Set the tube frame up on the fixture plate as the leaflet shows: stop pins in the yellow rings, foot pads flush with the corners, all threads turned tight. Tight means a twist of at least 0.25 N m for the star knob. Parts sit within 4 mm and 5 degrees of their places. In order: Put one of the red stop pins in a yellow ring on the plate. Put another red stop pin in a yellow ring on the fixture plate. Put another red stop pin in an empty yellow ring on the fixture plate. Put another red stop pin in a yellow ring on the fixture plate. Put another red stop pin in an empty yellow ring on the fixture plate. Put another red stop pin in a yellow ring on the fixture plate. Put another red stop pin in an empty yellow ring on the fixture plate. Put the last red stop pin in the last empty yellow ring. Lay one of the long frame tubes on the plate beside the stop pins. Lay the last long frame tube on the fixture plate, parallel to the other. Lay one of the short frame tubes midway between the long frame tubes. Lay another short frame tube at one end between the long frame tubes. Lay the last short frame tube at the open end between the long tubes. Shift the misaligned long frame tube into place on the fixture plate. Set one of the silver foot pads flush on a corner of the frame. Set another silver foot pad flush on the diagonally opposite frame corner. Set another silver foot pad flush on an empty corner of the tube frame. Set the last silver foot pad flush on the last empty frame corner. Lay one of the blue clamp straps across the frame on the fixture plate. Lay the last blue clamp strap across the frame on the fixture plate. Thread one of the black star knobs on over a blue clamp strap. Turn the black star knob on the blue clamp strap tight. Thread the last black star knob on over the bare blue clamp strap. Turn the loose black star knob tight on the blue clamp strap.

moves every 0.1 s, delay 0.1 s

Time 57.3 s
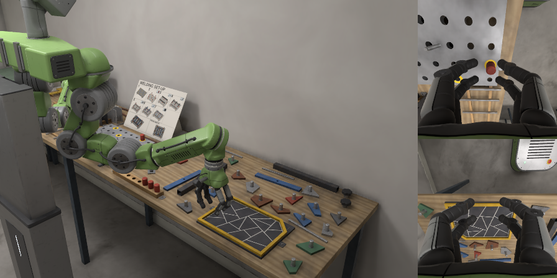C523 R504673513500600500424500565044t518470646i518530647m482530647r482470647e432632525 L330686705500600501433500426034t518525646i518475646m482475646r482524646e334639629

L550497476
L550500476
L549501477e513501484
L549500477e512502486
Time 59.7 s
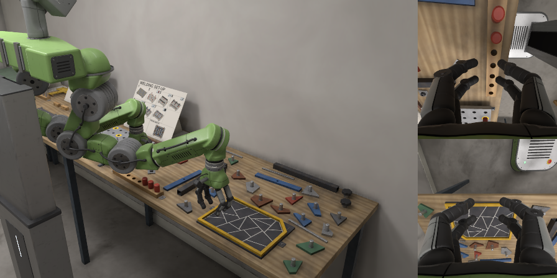C523 R505673513500600500424500565044t518470646i518530647m482530647r482470647e432632525 L424688612499600501433500426034t518525646i518475646m482475646r482524646e350639596

L508522481e504507498
L503523491
L500520497
L499515500
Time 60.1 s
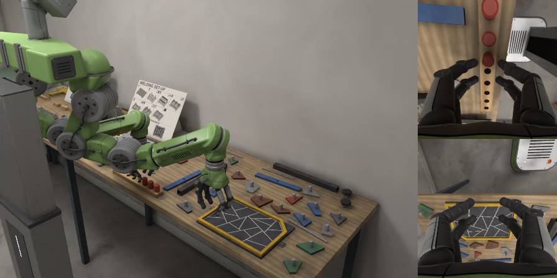C523 R505673513500600500424500565044t518470646i518530647m482530647r482470647e431632525 L427698606499600500433500426034t518525646i518475646m482475646r482524646e351642595

L499509501
L499504500
hold
hold
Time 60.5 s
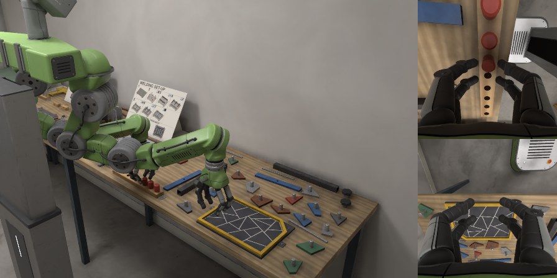C523 R505673513500600500424500565044t518470646i518530647m482530647r482470647e432632525 L427700606500600500433500426034t518525646i518475646m482475646r482524646e351643595

L498500500
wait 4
L498500501
hold
hold
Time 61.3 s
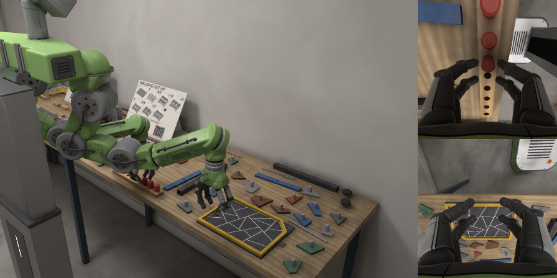C523 R505673513500600500424500565044t518470646i518530647m482530647r482470647e432632525 L427701606500600500433500426034t518525646i518475646m482475646r482524646e351643595

L498499500
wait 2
L497500500
Lt500495500i500504500m500505500r500495500
Lt500489500i500510500m500511500r500490500
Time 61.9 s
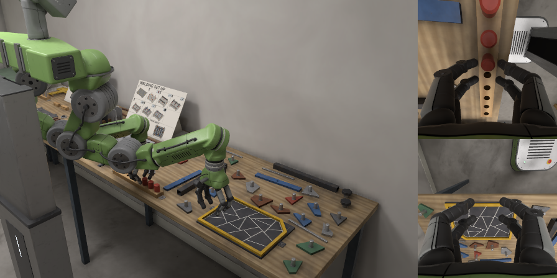C523 R505673513500600500424500565044t518470646i518530647m482530647r482470647e432632525 L427701606500600500433500426033t518524646i518476646m482476646r482524646e350644595

Lt500489500i500511500m500511500r500489500
Lt500497499i500505499m500505499r500495499
Lt500490495i500516493m500514493r500486493
Lt500481490i500529485m500525486r500475486
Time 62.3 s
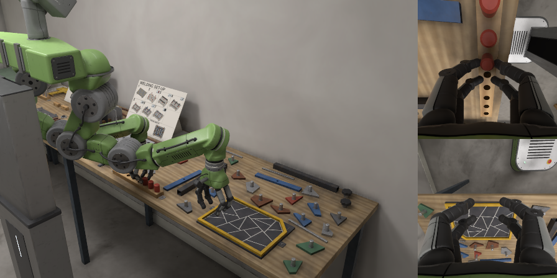C523 R505673513500600500424500565044t518470646i518530647m482530647r482470647e432632525 L426701606500600500433500426020t518518646i518482646m482487645r482512645e350644595

L499494500t500476487i500534481m500529483r500472483
L499484500m500521488r500479488
L497471503t500475487i500535480m500523487r500477487
L494460509t500476488m500522487e501486502
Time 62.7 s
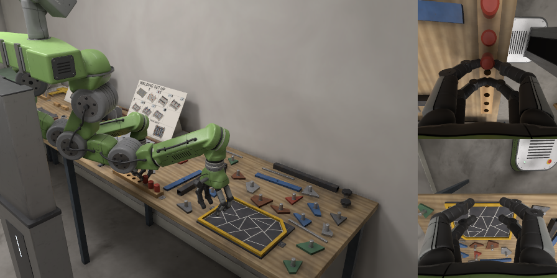C523 R505674513500600500424500565044t518470646i518530647m482530647r482470647e432632525 L426695607500600500433500426016t518516645i518483645m482495641r482505641e350641595

L490458520i500535481e501489504
L485465534e500494506
L481476545e499497508
L479486550e498499509
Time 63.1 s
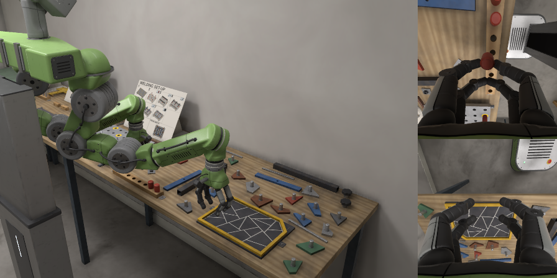C523 R505673513500600500424500565044t518470646i518530647m482530647r482470647e431632525 L421680620500600500433500426016t518516645i518483645m482495641r482505641e350638598

L477494552e499501509
L477497552
L477498552
L477499552
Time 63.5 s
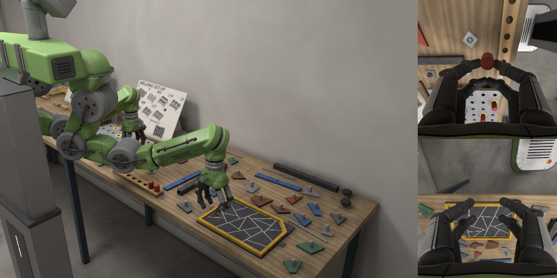C523 R505673513500600500424500565044t518470646i518530647m482530647r482470647e432632525 L412679642500600499433500426016t518516645i518483645m482495641r482505641e350638602

L476500552
L476499551
L473499550
L471499549e501496520
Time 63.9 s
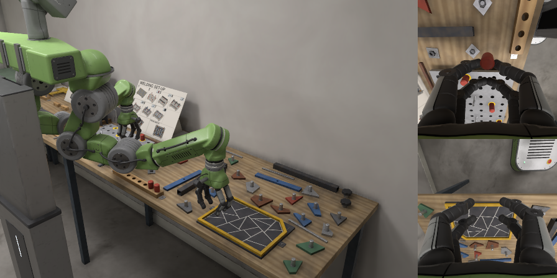C523 R505673513500600500424500565044t518470646i518530647m482530647r482470647e432632525 L401679664500600499433500426016t518516645i518483645m482495641r482505641e351638610

L468499547
L464499545
L462500542
L460499540
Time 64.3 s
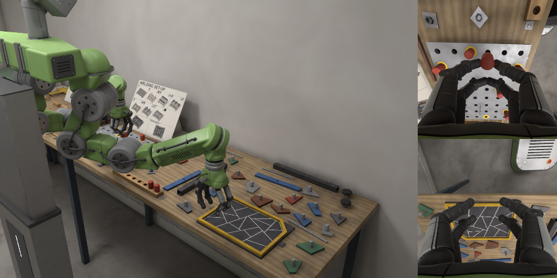C523 R505673513500600500424500565044t518470646i518530647m482530647r482470647e431632525 L387679683500600499433500426016t518516645i518483645m482495641r482505641e350637619

L458499539
L457499538
L457499537
L457498536
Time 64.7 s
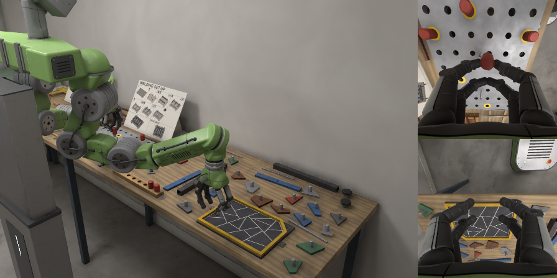C523 R505673513500600500424500565044t518470646i518530647m482530647r482470647e431632525 L369679700500600499433500426016t518516645i518483645m482495641r482505641e347636629

L456498536t501476489i500536480
L456499536
L456499537
L457499537
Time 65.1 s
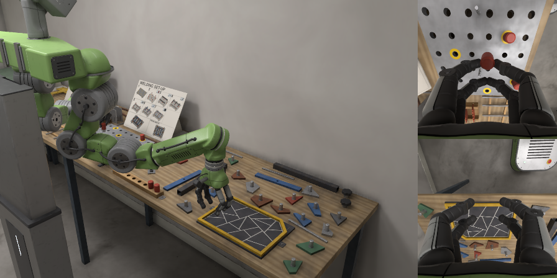C523 R504673513500600500424500565044t518470646i518530647m482530647r482470647e431632525 L351679715500600499433500426016t519516645i518484645m482495641r482505641e341634641

L457499536
L458500535
L460503533
L465507529
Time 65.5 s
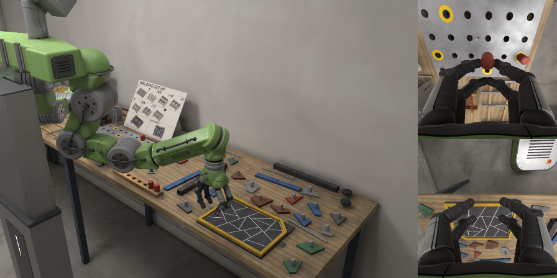C523 R504673513500600500424500565044t518470646i518530647m482530647r482470647e431632525 L333680731500600499433500426016t519516646i518484645m482495641r482505641e334628655

L473512522
L483517514
L491519507
L497517502
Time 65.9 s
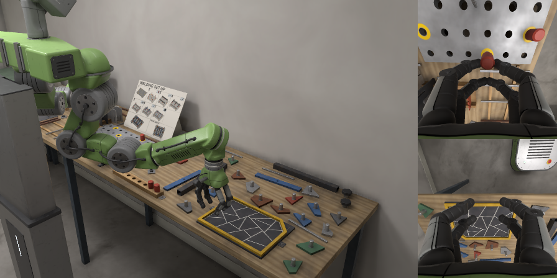C523 R504673513500600500424500565044t518470646i518530647m482530647r482470647e431632525 L325687738500600499433500426016t519516646i518484645m482495641r482505641e330627661

L500512499
L501506498
L501501499
hold
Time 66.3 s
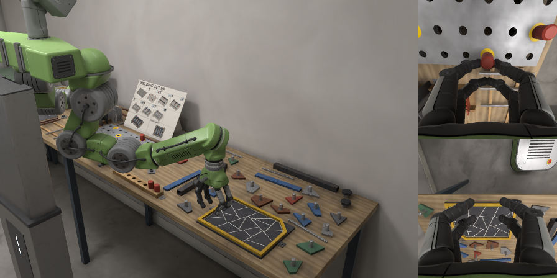C523 R504673513500600500424500565044t518470646i518530647m482530647r482470647e431632525 L325691738500600500433500426016t519516646i518484645m482495641r482505641e330628661

L500499499
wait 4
L501498497
hold
hold
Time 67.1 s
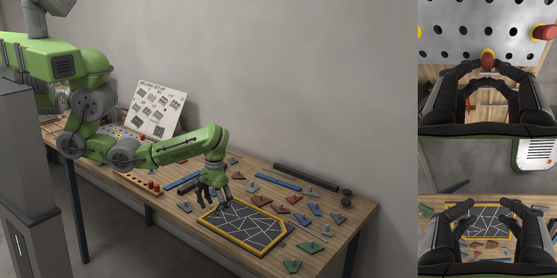C523 R504673513500600500424500565044t518470646i518530647m482530647r482470647e431632525 L325691738500600500433500426016t519516646i518484645m482495641r482505641e331629660

hold
L498499499
L497501499
L498505499
